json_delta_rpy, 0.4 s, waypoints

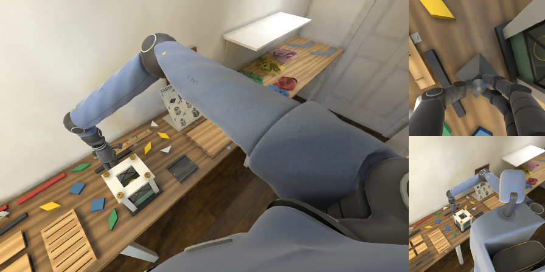R 751 218 70, 0 0 -100, -100 8 0, 16, tips 0 -19 176, 15 20 178, -15 18 178. Base. Camera 129 -32 891, 58 -26 -77, -40 -91 0

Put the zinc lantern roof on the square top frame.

{"arm": {"position": {"x": 0.2, "y": 0.1, "z": 17.7}, "rotation": {"roll": 0.0, "pitch": -0.1, "yaw": 0.0}, "grip": 0.00, "thumb": {"thumb_x": 0.0, "thumb_y": 12.9, "thumb_z": -4.5}, "index": {"index_x": 0.0, "index_y": -8.1, "index_z": -2.9}, "middle": {"middle_x": 0.0, "middle_y": -9.0, "middle_z": -3.5}}}
